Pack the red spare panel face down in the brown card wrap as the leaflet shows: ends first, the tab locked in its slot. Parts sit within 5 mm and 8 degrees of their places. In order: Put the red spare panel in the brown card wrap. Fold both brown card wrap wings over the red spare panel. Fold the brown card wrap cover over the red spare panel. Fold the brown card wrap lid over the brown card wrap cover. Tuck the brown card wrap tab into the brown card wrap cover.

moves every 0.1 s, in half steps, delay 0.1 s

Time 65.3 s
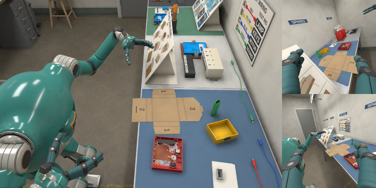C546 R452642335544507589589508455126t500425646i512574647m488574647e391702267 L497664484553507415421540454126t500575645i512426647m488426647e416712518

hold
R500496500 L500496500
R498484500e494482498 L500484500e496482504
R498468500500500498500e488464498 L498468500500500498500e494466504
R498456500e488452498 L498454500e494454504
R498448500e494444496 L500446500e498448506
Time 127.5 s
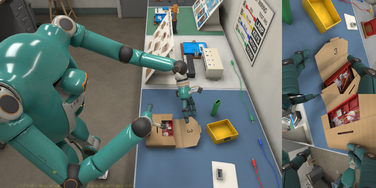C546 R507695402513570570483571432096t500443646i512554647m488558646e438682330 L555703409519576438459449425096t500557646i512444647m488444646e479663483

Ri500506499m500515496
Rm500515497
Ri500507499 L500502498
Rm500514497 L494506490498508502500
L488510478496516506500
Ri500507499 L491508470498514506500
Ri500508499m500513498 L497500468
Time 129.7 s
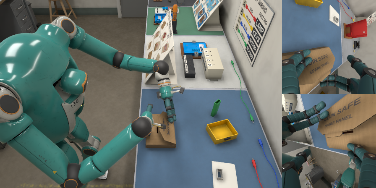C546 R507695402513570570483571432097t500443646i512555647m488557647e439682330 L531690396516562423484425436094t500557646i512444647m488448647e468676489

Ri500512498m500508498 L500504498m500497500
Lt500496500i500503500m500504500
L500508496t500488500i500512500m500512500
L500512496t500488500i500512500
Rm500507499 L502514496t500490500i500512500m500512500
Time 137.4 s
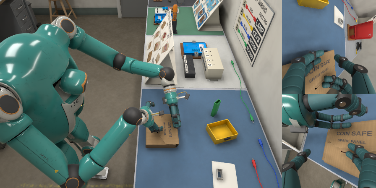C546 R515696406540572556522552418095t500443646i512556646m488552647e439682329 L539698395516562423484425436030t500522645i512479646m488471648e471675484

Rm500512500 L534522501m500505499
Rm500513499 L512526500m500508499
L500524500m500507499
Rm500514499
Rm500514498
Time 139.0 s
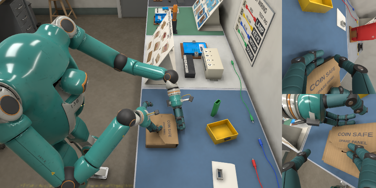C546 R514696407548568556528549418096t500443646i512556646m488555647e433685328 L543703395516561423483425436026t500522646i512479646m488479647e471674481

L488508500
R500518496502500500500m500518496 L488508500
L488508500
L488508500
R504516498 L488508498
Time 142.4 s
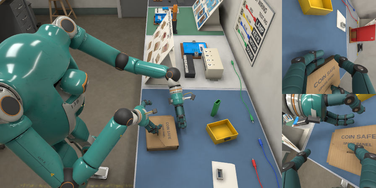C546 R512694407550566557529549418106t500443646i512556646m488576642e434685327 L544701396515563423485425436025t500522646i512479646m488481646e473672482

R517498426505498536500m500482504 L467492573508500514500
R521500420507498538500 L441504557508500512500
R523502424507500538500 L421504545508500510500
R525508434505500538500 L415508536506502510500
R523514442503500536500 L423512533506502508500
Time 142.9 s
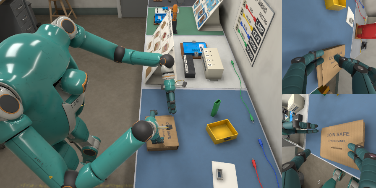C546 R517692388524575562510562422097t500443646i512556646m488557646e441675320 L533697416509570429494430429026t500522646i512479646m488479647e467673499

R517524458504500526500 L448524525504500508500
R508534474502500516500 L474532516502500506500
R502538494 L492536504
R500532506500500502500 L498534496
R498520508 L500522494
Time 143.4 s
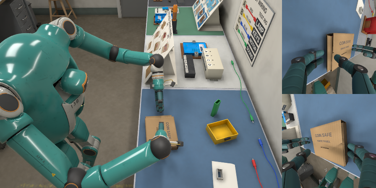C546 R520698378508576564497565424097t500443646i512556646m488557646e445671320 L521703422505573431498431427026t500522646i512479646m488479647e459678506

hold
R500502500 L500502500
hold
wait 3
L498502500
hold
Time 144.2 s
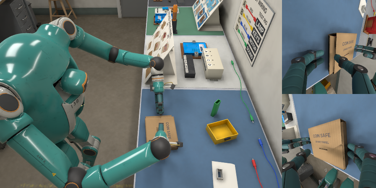C546 R520700379508576564497565424097t500443646i512556646m488557646e445672321 L521706422505573431498431427026t500522646i512479646m488479647e459678505

hold
hold
R504494502500494500500 L492504488500494500500
R510488506500488500500 L484506476500488500500
R508490508500490500500 L486506476500490500500
R502496506 L496502482
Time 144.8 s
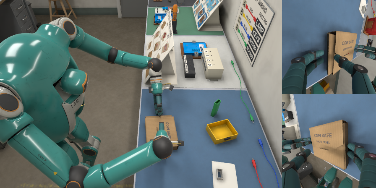C546 R521699380506576565500565424097t500443646i512556646m488557646e447670322 L519707419508573432501431427026t500522646i512479646m488479647e457680505

R500500506 L500500486
L502498486
R500500504 L500500486
Rm500499501 L500500486
L500498488
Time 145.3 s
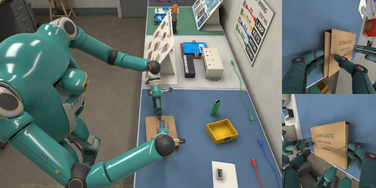C546 R521698381504576565501565424097t500443646i512556646m488557646e448670323 L519707415509573432502432427026t500522646i512479646m488479647e458681502

R500500502m500498501 L500498488
L500500486m500501499
Rm500497500 L500500486
R500502502
hold
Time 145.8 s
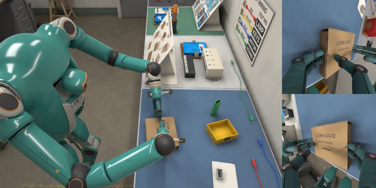C546 R521698381504576565501565424097t500443646i512556646m488557647e448670323 L519706412509573432502432427027t500522646i512479646m488478647e459681500

L500500498m500502500
Rm500496501 Lm500503500
hold
L500500496
Rm500495501 L500500494i500501501m500504500
L500500492
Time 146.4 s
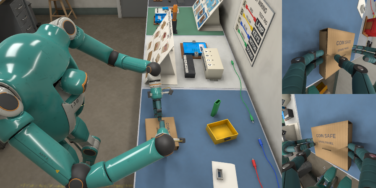C546 R521699381504576564501564424097t500443646i512556646m488558646e448670323 L519706411509573432502432427027t500522646i512479646m488477647e459681500

Li500501500
Rm500494501 Lm500505499
Ri500499501
R500500500m500493501 L500500500
L500500504m500505499
R500500498 L500500506
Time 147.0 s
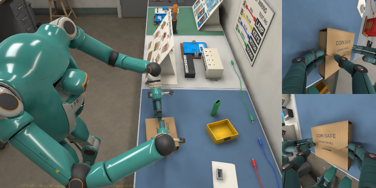C546 R521699381504576564501564423097t500443646i512557647m488558647e448670323 L519706411509573432502432427027t500522646i512479647m488478647e460681499

R500500496m500494500 L500500508m500505498
R500498490i500500499 L500498514
R500498484 L500496520
R500498480m500500501 L500496522m500498501
R500500480m500504500 L498498520m500497501
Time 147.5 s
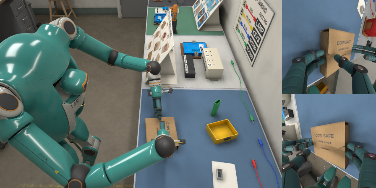C546 R521698379504576565501565424094t500443646i512555647m488551647e448669322 L519705414509573432502431427024t500522646i512480647m488483645e459681501

R502500486 L500498514m500497501
Rm500503499 L500500504
L500500500
hold
Rm500501500 Lm500499500
hold
R498486496 L500486504t500508500i500491500m500491500
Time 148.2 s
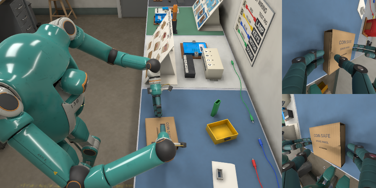C546 R521698376504576565501565424096t500443646i512556646m488555646e448669321 L519705417509573432502431427025t500522646i512480647m488480646e458680503

R498464490 L498460512t500517500i500483500m500483500
R494442486 L496438516t500523500i500476500m500476500
R490434486 L490430514t500520500i500480500m500480500
R482430486 L480426510e516474522
R474426488 L472420509
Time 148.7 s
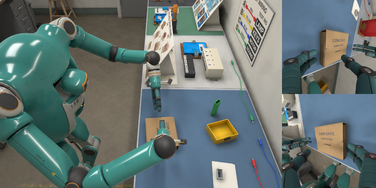C546 R520688374505576565501565424096t500443646i512556646m488556646e449666318 L517694420509573432502432427069t500543646i512458647m488458647e460677506

R474440492 L474436508
R486470498 L486468502
hold
hold
hold
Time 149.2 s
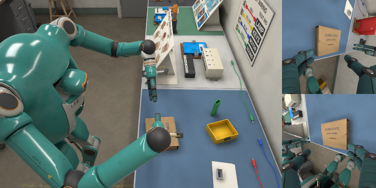C546 R516676372505576565501565424096t500443646i512556646m488556646e448663314 L513681421509573432502432427079t500549646i512453647m488453647e462673510

R500500500
hold
R500498500 L500498500
hold
hold
hold
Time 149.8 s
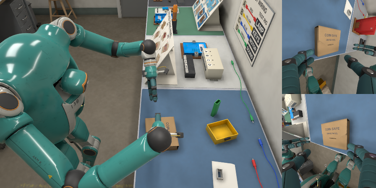C546 R516676372504576565501565424096t500443646i512556646m488556646e449663314 L513681421509573432502432427079t500549646i512453647m488453647e462673510

hold
hold
hold
hold
hold
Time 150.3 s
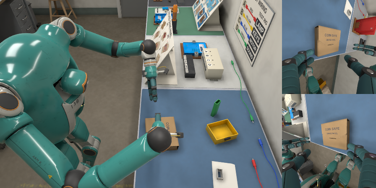C546 R516676372504576565501565424096t500443646i512556646m488556646e449663314 L513681421509573432502432427079t500549646i512453647m488453647e462673510

hold
hold
hold
hold
hold
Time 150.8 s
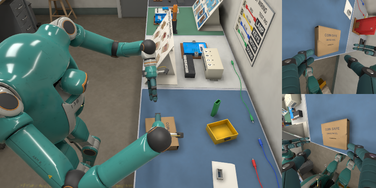C546 R516676372504576565501565424096t500443646i512556646m488556646e449663314 L513681421509573432502432427079t500549646i512453647m488453647e462673510

done
